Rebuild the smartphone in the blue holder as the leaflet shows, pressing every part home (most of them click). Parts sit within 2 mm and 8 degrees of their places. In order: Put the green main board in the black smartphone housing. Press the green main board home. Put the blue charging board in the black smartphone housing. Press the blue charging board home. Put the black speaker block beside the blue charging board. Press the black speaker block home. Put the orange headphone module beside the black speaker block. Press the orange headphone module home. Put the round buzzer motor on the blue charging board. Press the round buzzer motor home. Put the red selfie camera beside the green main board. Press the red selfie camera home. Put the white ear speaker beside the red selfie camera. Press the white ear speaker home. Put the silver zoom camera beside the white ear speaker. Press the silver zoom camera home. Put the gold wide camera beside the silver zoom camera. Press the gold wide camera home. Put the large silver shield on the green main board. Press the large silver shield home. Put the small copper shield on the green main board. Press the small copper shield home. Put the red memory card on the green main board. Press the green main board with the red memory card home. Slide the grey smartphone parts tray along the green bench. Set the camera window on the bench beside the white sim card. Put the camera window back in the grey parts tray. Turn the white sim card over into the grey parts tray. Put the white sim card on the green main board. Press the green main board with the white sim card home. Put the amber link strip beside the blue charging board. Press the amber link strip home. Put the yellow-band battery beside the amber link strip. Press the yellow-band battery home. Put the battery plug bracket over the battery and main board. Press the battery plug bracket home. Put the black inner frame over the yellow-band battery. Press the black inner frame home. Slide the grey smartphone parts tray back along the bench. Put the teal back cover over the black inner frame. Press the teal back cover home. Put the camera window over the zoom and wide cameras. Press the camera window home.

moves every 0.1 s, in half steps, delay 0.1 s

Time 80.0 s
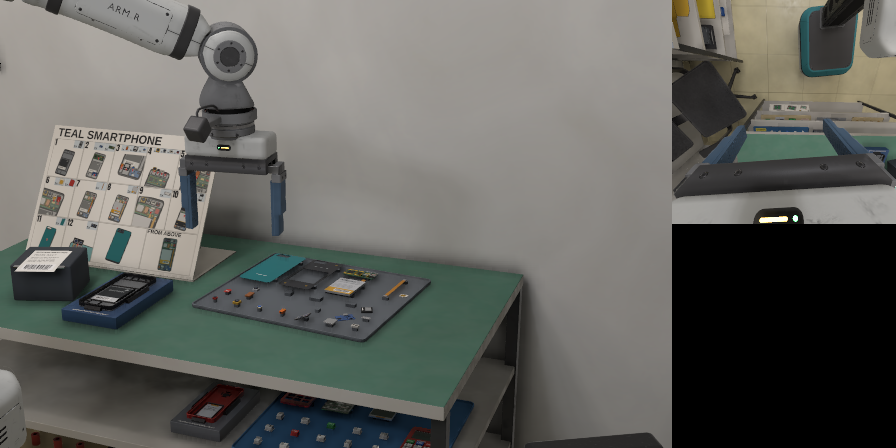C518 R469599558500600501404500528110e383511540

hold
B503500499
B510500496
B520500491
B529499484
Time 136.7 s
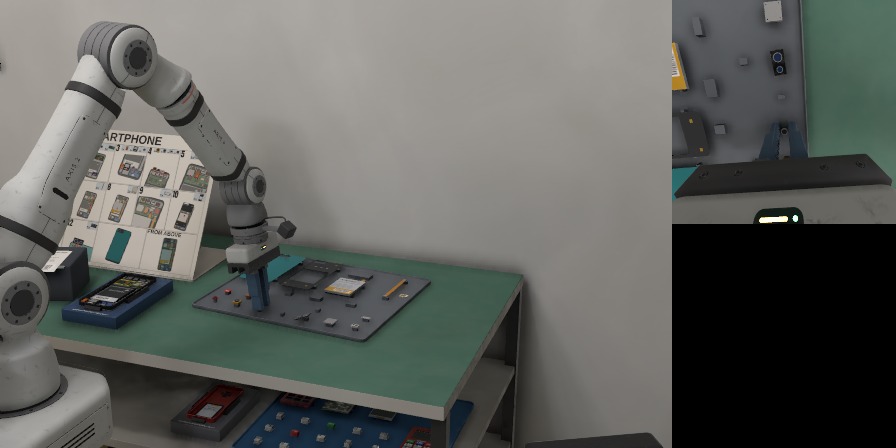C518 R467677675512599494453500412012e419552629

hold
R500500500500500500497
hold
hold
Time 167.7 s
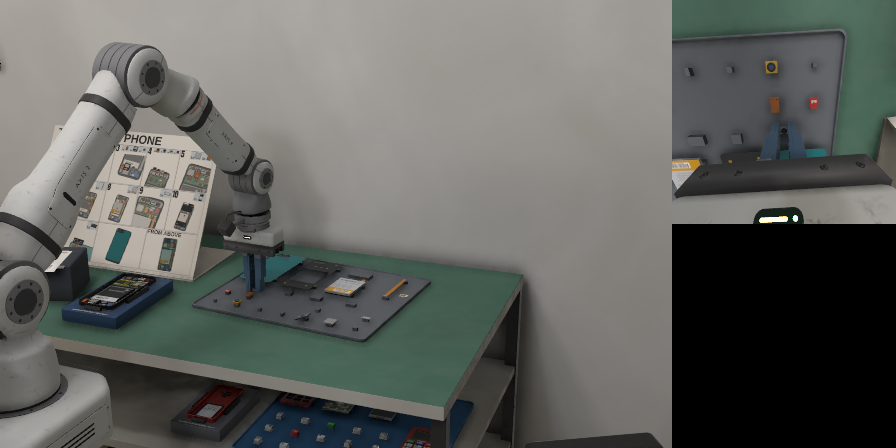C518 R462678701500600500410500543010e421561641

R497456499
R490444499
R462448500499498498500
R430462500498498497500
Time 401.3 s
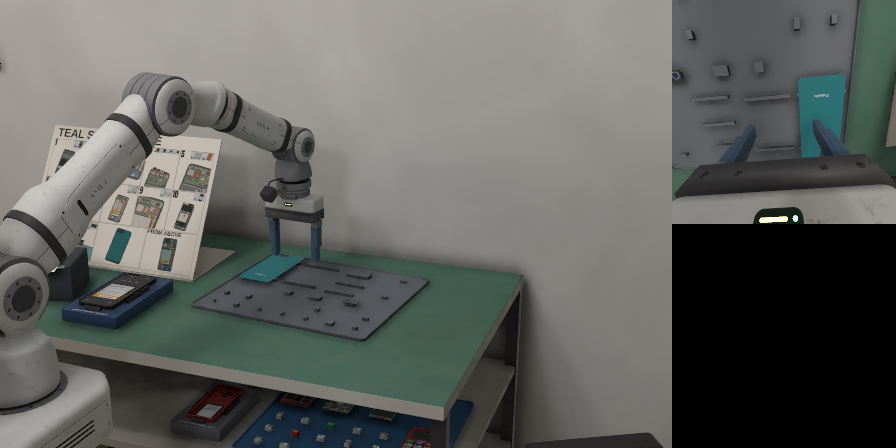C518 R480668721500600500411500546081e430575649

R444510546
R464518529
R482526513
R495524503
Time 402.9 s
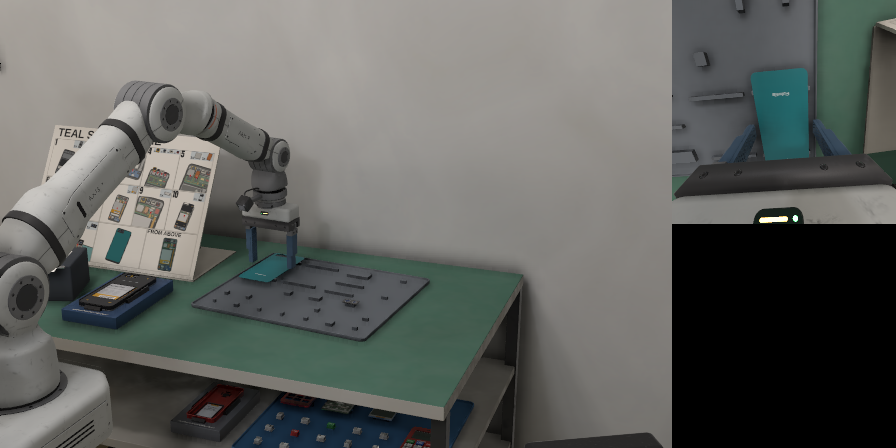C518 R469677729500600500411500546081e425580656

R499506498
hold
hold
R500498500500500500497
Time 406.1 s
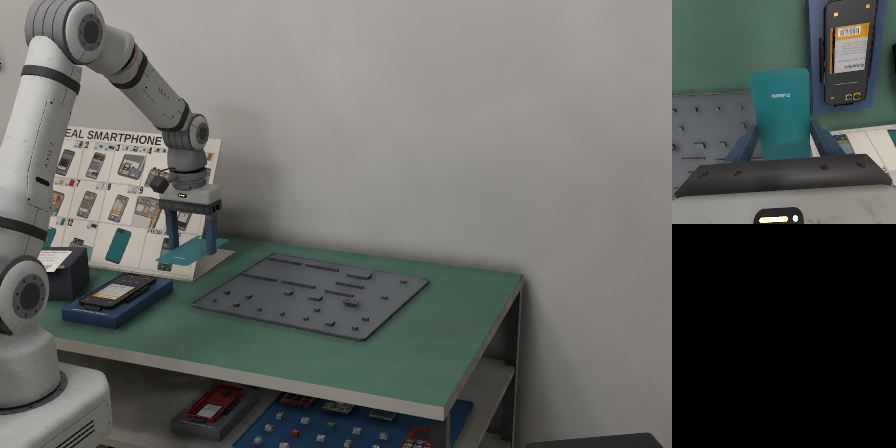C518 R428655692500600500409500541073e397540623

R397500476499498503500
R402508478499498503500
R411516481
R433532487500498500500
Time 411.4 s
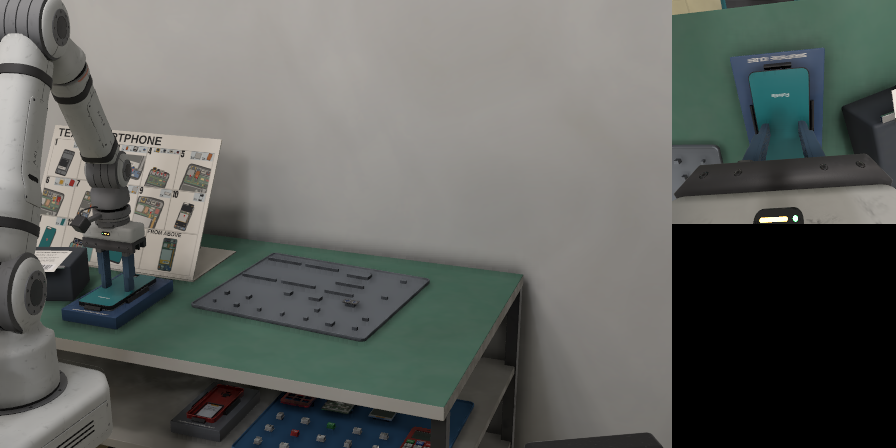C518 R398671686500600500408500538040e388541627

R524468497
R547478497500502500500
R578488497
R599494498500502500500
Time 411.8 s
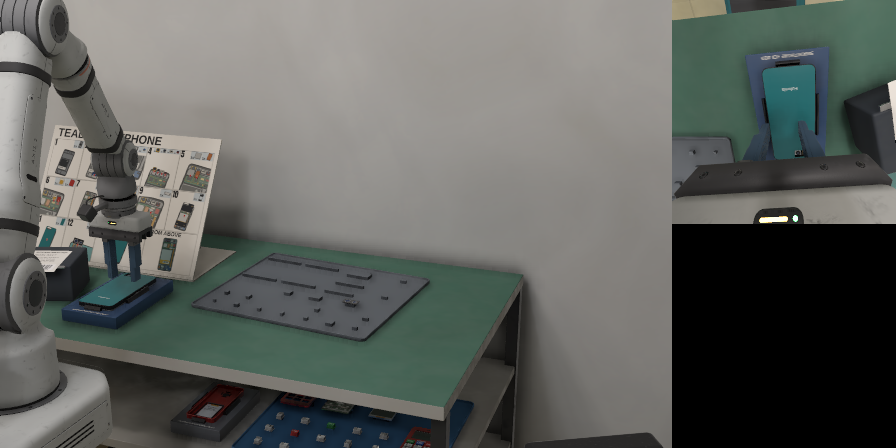C518 R405665685500600500408500539040e391539623

R610500496500502500500
R612500495500502500500
R611500494500502500500
R610500496499502498500
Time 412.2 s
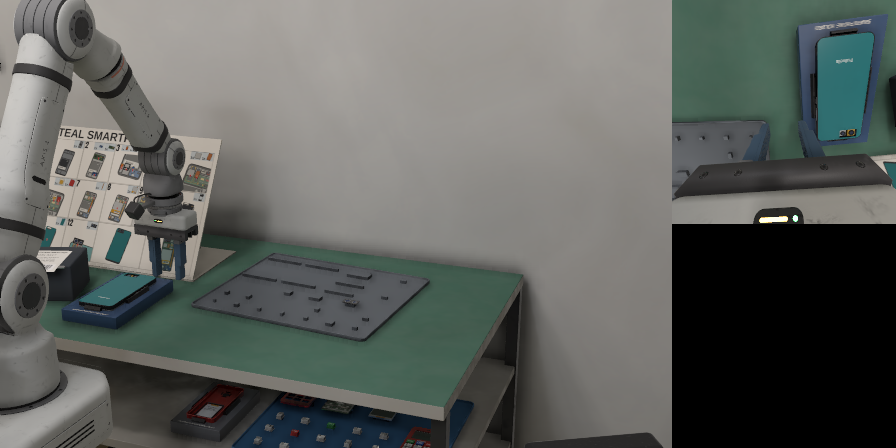C518 R429665684499600500408499540040e402542624

R610502496501504497500
R610502496
R612500495
R612500495499502498500
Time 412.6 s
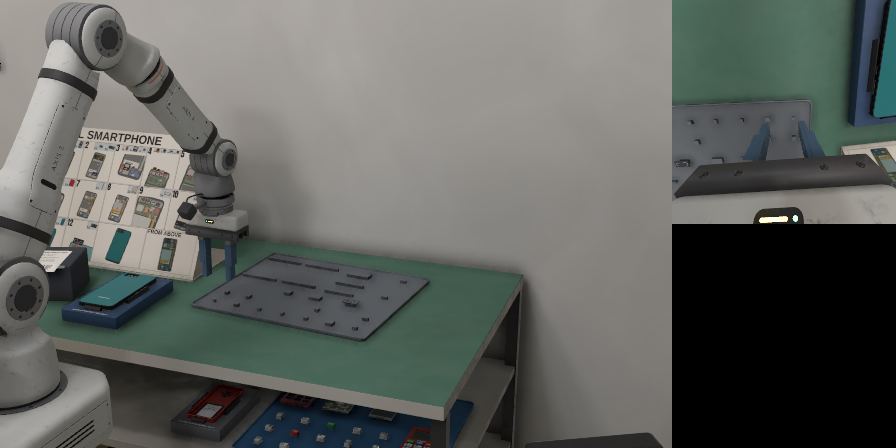C518 R453665683499600501409499542040e413546626

R610500496
R610500496500504500500
R610502496
R609502495
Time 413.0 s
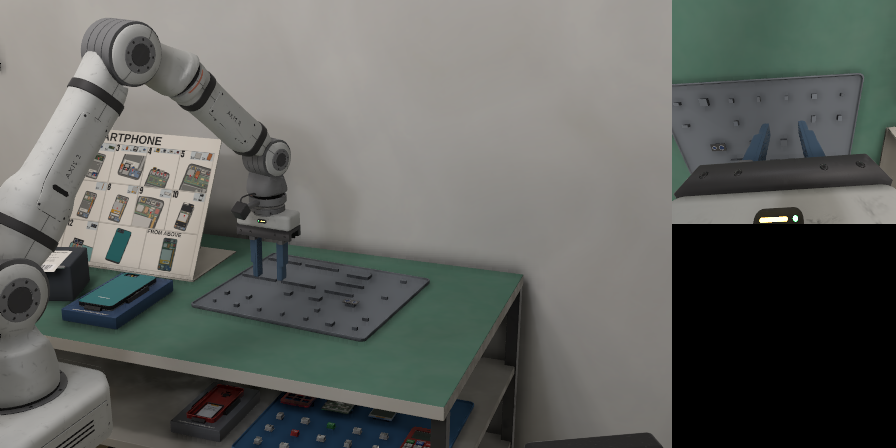C518 R477665682499600501410499544040e426554628

R609502495501502497500
R607504496
R596510496499502498500
R578518497
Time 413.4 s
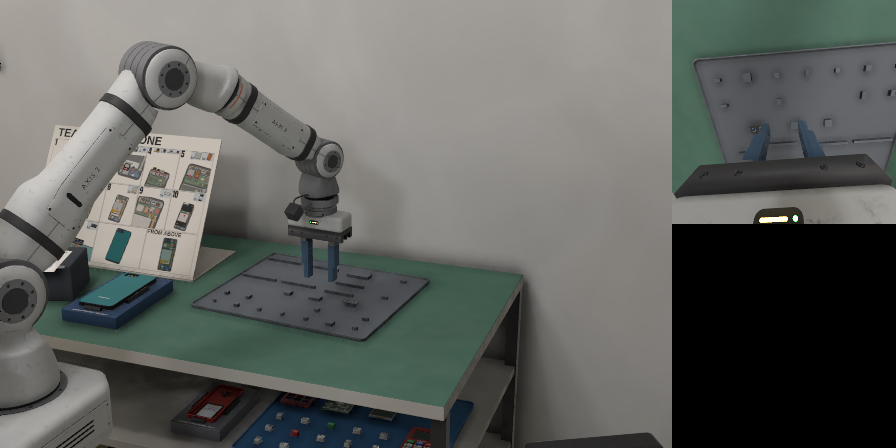C518 R498665681499600501411499545040e436561628

R547530500502502499500
R519540500
R504534500
R500522500
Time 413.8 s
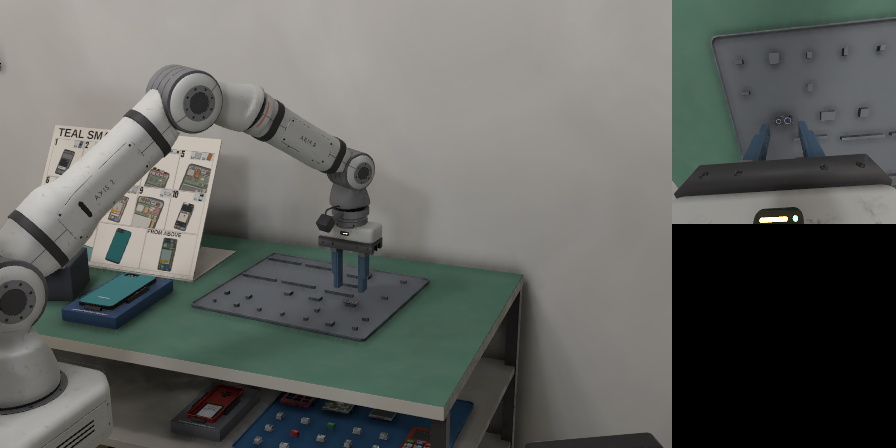C518 R509672681499600501411499546040e444571630

hold
hold
R500500500
hold
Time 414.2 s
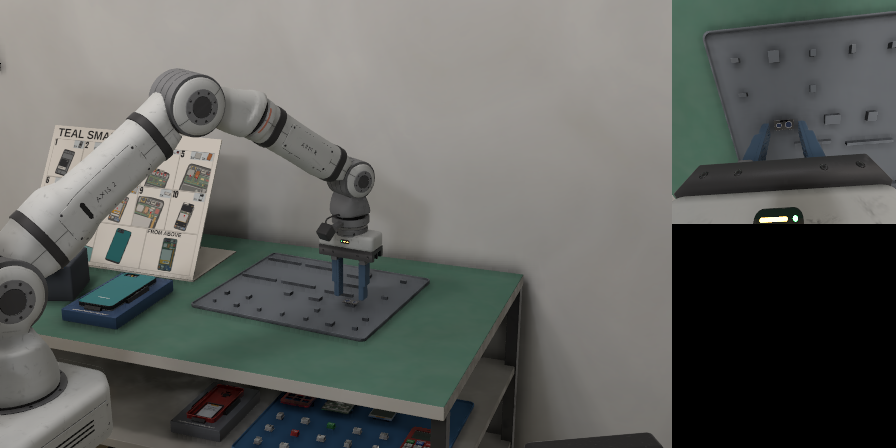C518 R509674681500600501411499546040e445571631

hold
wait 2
R499506498
R499514498
R500516500
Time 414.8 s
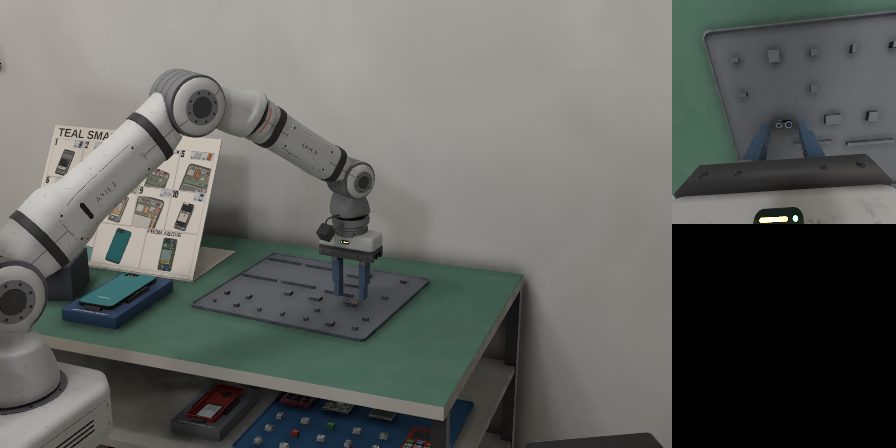C518 R509675681500600501411499546040e445571631

R501510502
R500504500
hold
R499500498498500501497
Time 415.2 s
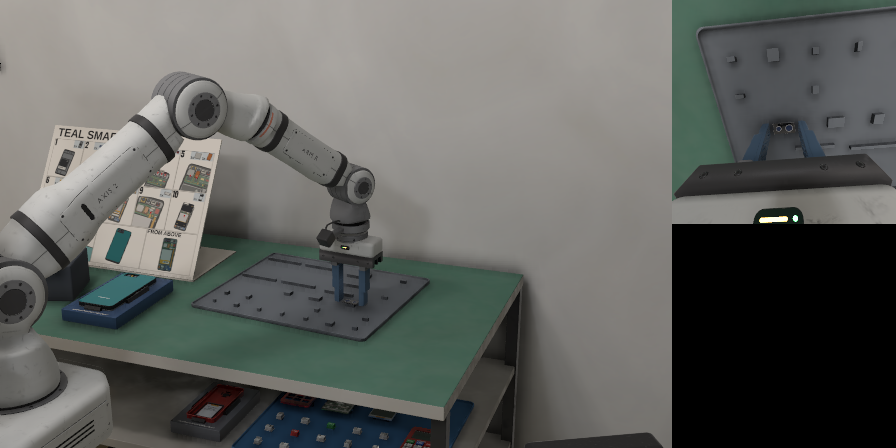C518 R509677681500600501411499546040e445572631

R500500500498500501496
hold
hold
R500498500502500499497
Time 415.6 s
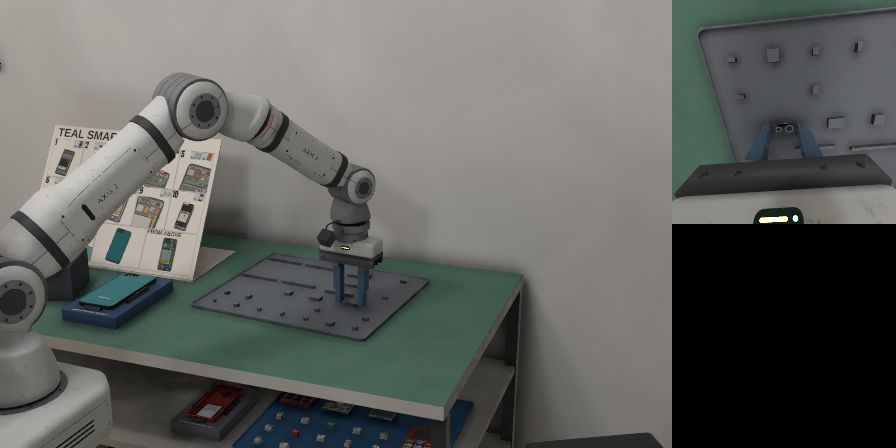C518 R509677681499600500411499546036e446573631

hold
R499500498500500500497
hold
R500500500500500500497
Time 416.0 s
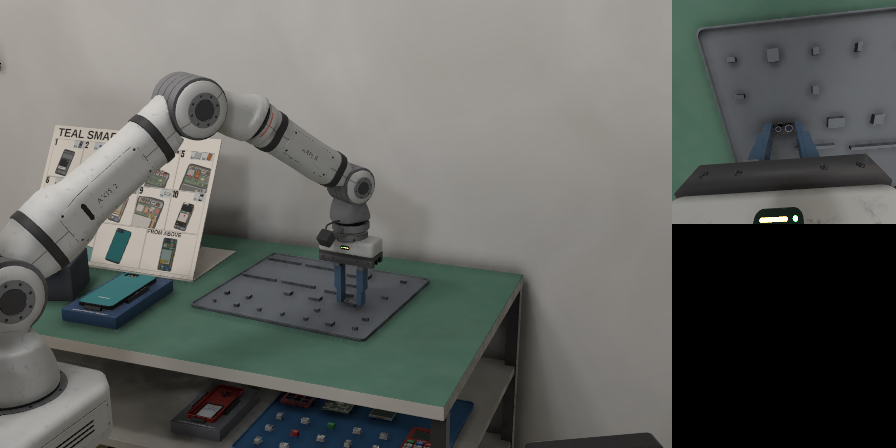C518 R509677681500600501411499546031e445573631

hold
hold
R500500500500500500496
R500500500500500500508
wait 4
R500486500
R500472500
R493456500
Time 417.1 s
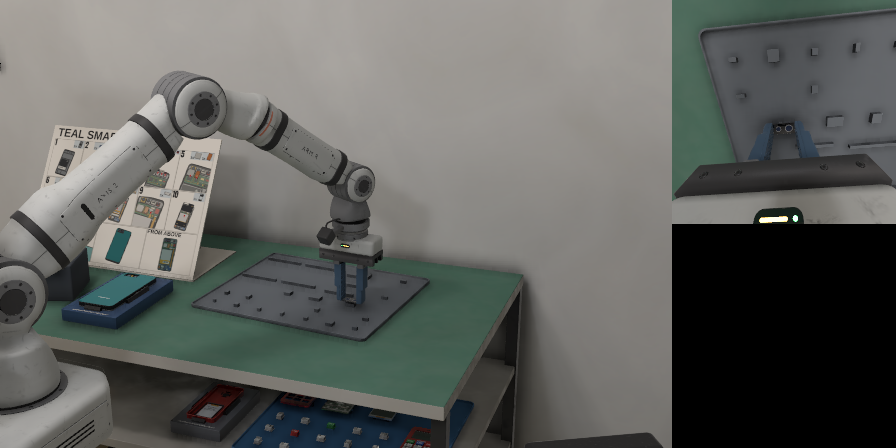C518 R509675681500600501411499546030e445572631

R480448503
R448454511
R417470518498498501500
R396486521
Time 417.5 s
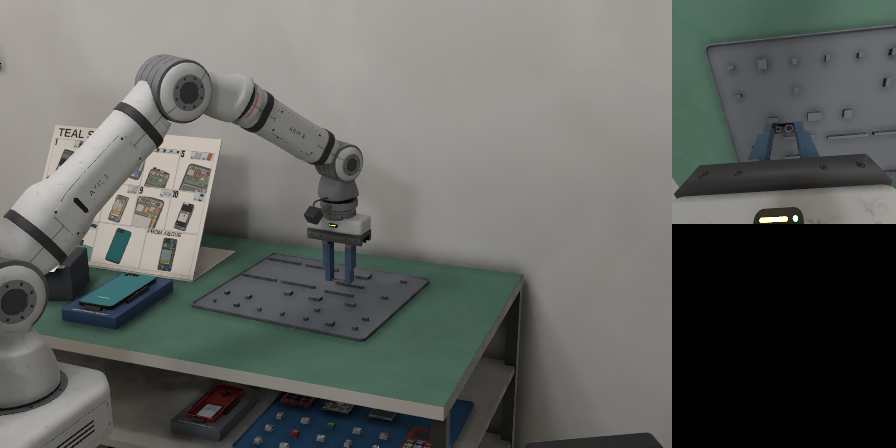C518 R501666683500600501411499546030e440565629

R391494522500498500500
R391498522500496500500
R389498521
R390500523
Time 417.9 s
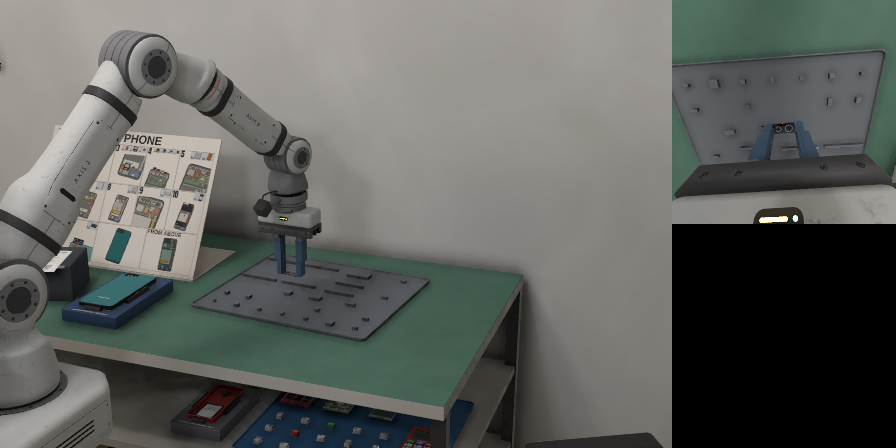C518 R478665687500600500410500544030e427556630

R391500522501498502500
R391500522501496502500
R390498520
R389498521498498501500
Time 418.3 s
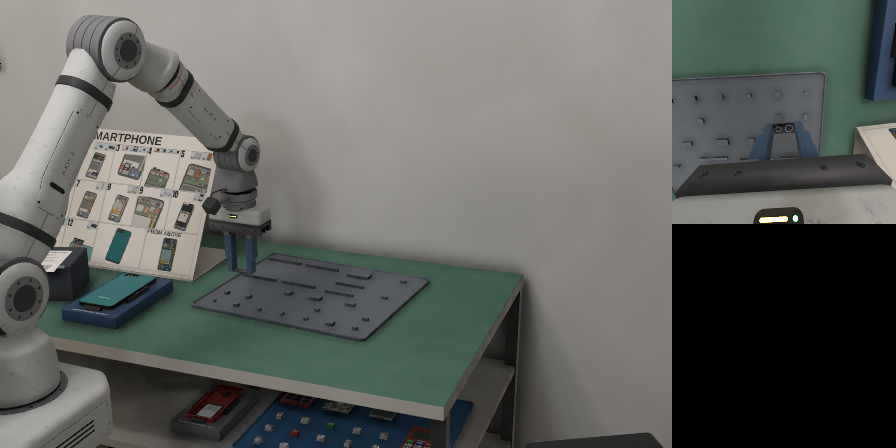C518 R454665692500600500409500542030e415550631

R390500523500496500500
R391500522
R391498522501498502500
R391500522499498503500
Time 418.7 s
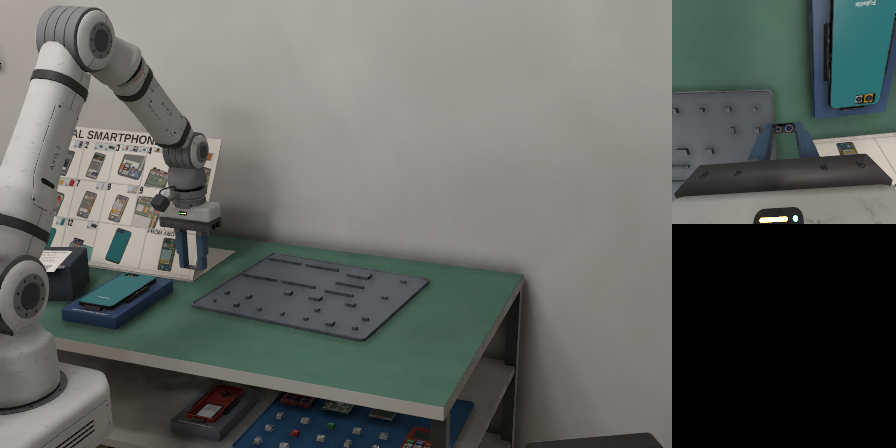C518 R427665698500600500408500540030e400546632

R392502523
R400504521500498500500
R412506516500496500500
R439514511
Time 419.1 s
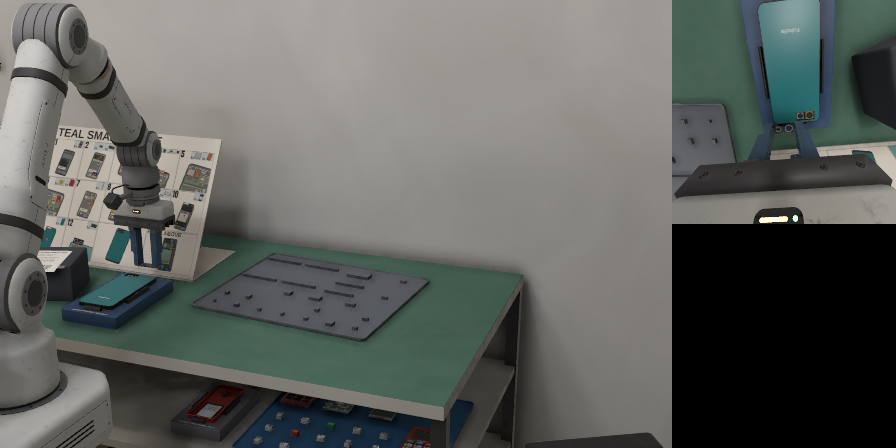C518 R405666702501600500408501538030e391545634

R469524507
R490524503501500502500
R497516499
R500508500
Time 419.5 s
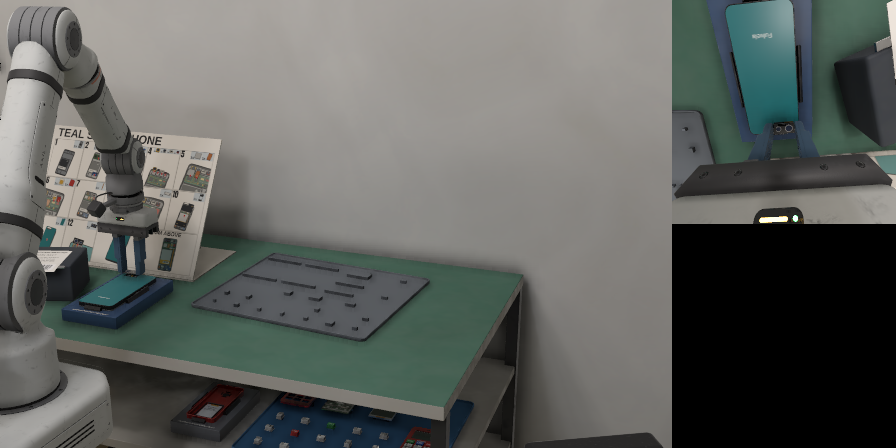C518 R401670703500600500408500538030e390547637

R500502500
hold
hold
hold
hold
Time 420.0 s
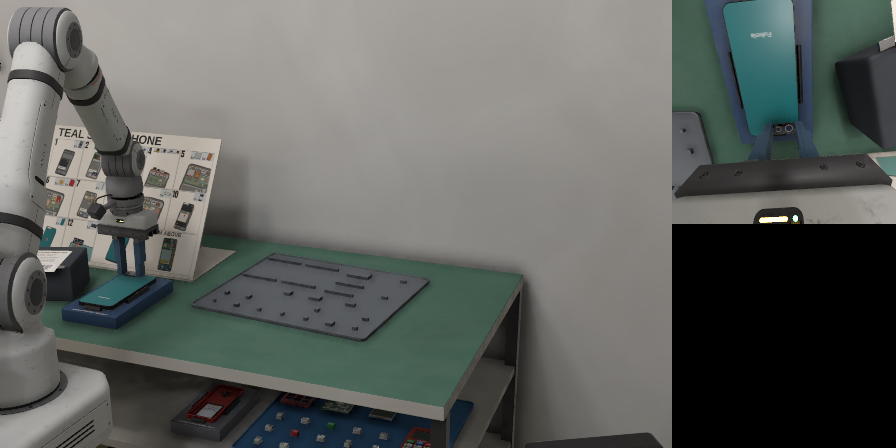C518 R401671703500600500408500538030e390547637

hold
R500500500
hold
hold
R500500500500500500510
R500500500500500500504
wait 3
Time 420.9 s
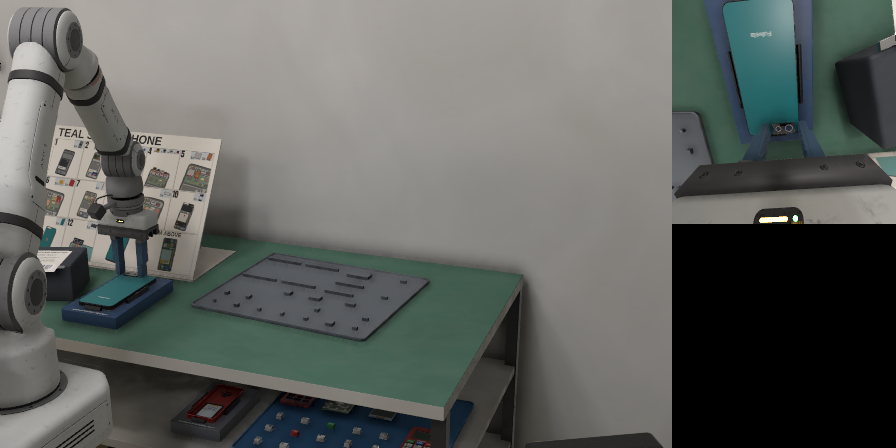C518 R401671703500600500408500538034e390547637

R500496500
R500494500
hold
hold
